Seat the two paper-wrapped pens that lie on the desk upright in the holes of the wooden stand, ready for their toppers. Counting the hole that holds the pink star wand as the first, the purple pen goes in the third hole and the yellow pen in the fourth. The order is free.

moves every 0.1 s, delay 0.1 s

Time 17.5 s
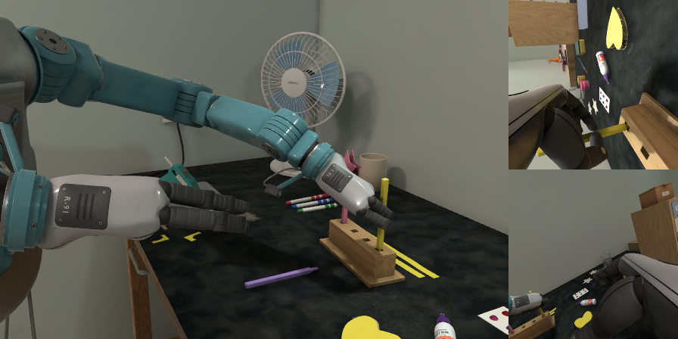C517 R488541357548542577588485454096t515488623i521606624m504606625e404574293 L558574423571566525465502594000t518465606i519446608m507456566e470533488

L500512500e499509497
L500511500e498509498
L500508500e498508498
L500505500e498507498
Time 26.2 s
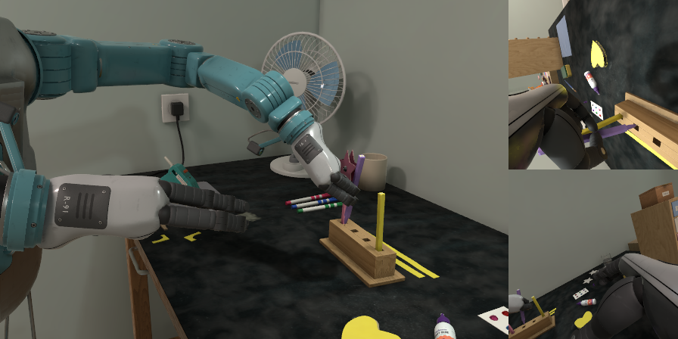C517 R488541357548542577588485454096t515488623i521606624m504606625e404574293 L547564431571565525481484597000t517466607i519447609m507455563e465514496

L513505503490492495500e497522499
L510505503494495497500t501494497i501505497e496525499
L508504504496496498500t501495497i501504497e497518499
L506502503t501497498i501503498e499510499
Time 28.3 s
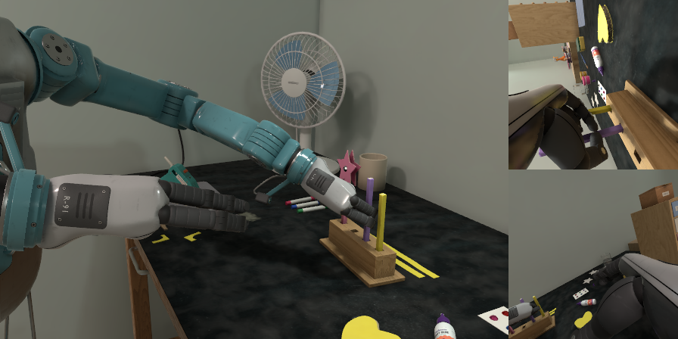C517 R488541357548542577588485454096t515488623i521606624m504606625e404574293 L555577433576560525465506594000t518466607i519447608m507455566e461536494

L500506500e497508498
L500504500
hold
hold
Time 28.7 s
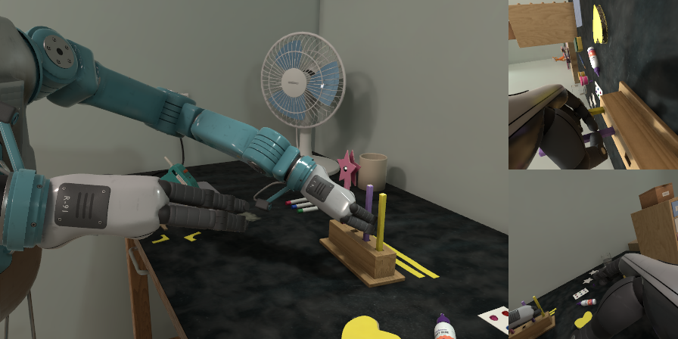C517 R488541357548542577588485454096t515488623i521606624m504606625e403573293 L554580433576560525465506594000t517466607i519447608m507455566e460539493

Lt501496498
Li500504497
L499502500t501497499i500502499
L498501500t500499500i500501500
L498501499t500501500i500499500e498505499
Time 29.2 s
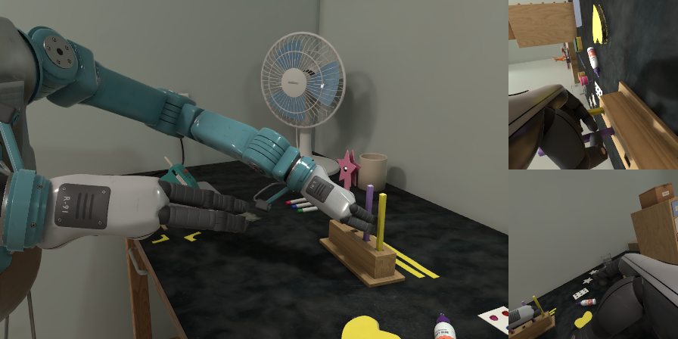C517 R488541357548542577588485454096t515488623i521606624m504606625e403574293 L554580433576560525465506594000t517466607i519446608m507455566e460540493

L498500499t500502500i500498500e497507499
Lt500503500i500497500e497506499
L499499500t500506501i499491500m500501503
L498499499t500503500m500501505e497504499
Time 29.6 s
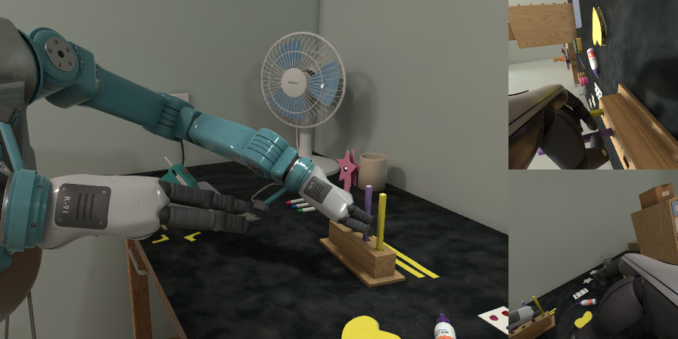C517 R488541357548542577588485454096t515488623i521606624m504606625e404574293 L553580432576560525465506594004t517468607i519444608m507455566e459542493

L496499498t500500499m499500506e497505499
L492497497t500498499m499500505e495505501
L486492496e492505503
L480487494e489506503
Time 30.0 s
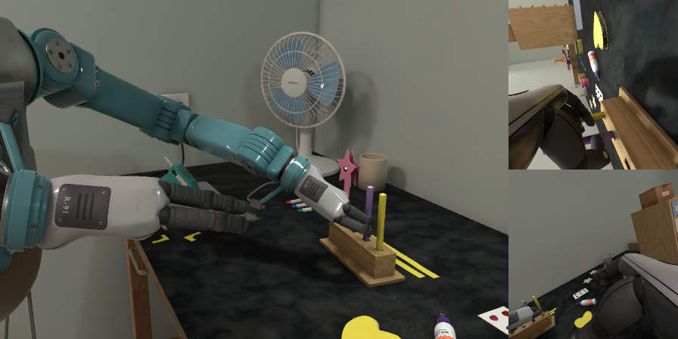C517 R488541357548542577588485454096t515488623i521606624m504606625e403574293 L551579431576560525465506594008t517469606i518437608m506456573e457543493

L474481491e487507503
L472477490e487509502
L473476491e489511500
L478479493e491512497
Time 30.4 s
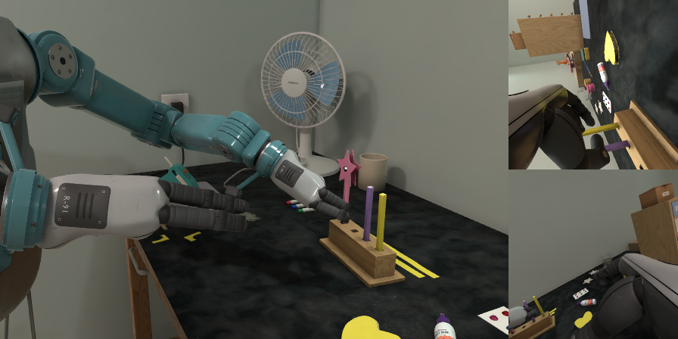C517 R488541357548542577588485454096t515488623i521606624m504606625e403573293 L540570428576560525465506594008t517469606i518436608m506457574e452546495

L485484495e495510496
L491490497e498506497
L496496499e499503498
Le500500499
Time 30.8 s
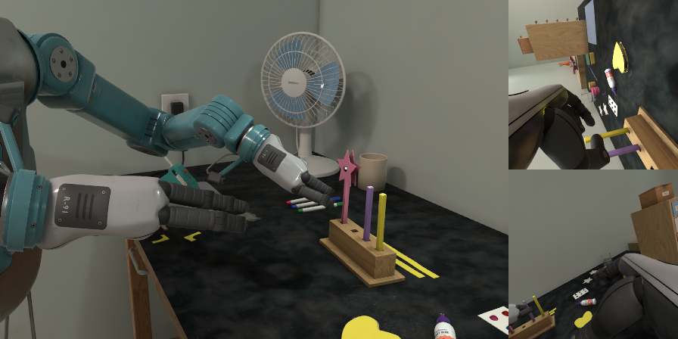C517 R488541357548542577588485454096t515488623i521606624m504606625e404574293 L534564426576560525465506594008t517469606i518436608m506457574e449550494

L500500500
hold
hold
hold
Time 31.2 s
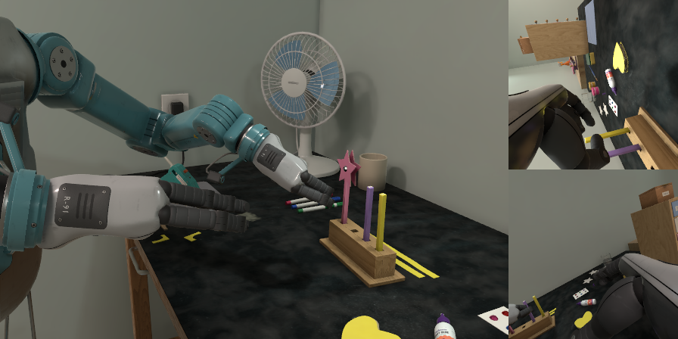C517 R488541357548542577588485454096t515488623i521606624m504606625e403574293 L534564426576560525465506594008t517469606i518436608m506457574e449550494

hold
hold
hold
hold
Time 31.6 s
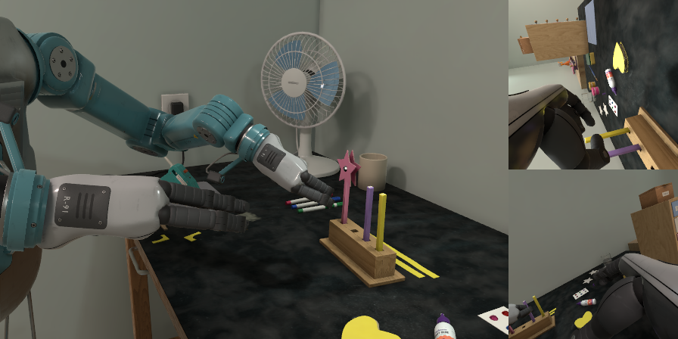C517 R488541357548542577588485454096t515488623i521606624m504606625e403574293 L534564426576560525465506594008t517469606i518436608m506457574e449550494

done
